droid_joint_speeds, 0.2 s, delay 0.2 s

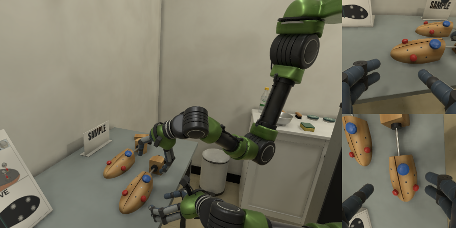R joints -30 10 113 -50 -81 -141, 566 -97 149, 31 -25 -92, -86 35 -38, 80, tips 0 -49 145, 12 49 147, -12 48 147. L joints -4 -12 110 67 -74 32, 526 39 83, 78 -46 -42, -51 -86 -1, 59, tips 0 39 145, 12 -37 146, -12 -37 146. Torso joints 576. Base. Camera 526 564 543, -3 -95 -32, -100 1 5

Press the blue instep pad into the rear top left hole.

[-0.02, 0.02, 0.01, -0.01, -0.03, -0.02, 0.36, 0.000, 0.000, 0.000, 0.000, 0.000, 0.000, 0.000, 0.000, 0.000, 0.00, 0.00, 0.00, 0.00, 0.00, 0.00, 0.53, 0.000, 0.000, 0.000, 0.000, 0.000, 0.000, 0.000, 0.000, 0.000, 0.000, 0.000, 0.000, 0.00]
